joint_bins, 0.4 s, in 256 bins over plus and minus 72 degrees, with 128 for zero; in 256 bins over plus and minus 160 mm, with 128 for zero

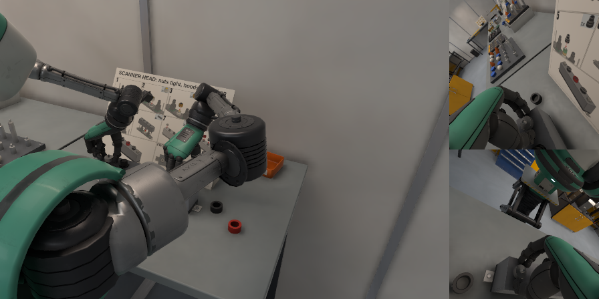R joints 101 24 -100 61 127 -104 -123, 508 -118 92, 1 1 -100, -95 31 0, 28, tips 15 25 124, 23 68 126, 6 68 125, -10 41 66, -21 39 60. L joints 115 19 -116 89 91 -104 155, 509 125 91, 0 -1 -100, 1 -100 1, 28, tips 15 -25 124, 24 -69 125, 6 -68 125, -10 -40 66, -21 -40 60. Torso joints 223. Base. Camera -133 -456 598, 82 30 -50, 37 -93 5

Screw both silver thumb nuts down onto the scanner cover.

128 119 125 123 118 116 98 58 128 125 128 128 129 128 128 125 128 128 128 128 128 128 128 129 120 121 110 150 126 148 61 128 130 128 128 130 128 127 128 128 128 128 128 128 128 128 130 128 128 128
